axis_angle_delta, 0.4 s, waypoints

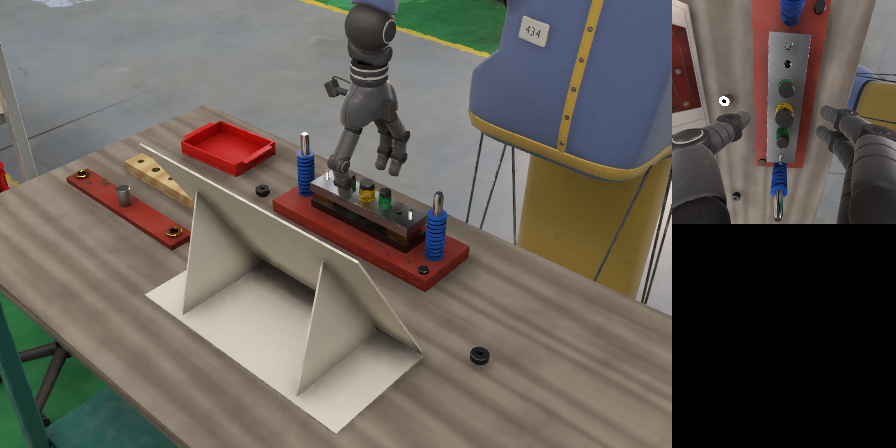R 549 -109 973, 0 -1 -100, -100 -4 0, 90, tips 0 -56 177, 15 56 178, -15 56 178. Camera 1372 626 1651, -58 -57 -58, -70 72 -1

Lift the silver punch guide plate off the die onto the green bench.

position: 0.0 0.0 -4.0; gripper: 5.4; thumb: 0.0 1.9 0.0; index: 0.0 -1.9 0.0; middle: 0.0 -2.0 0.0
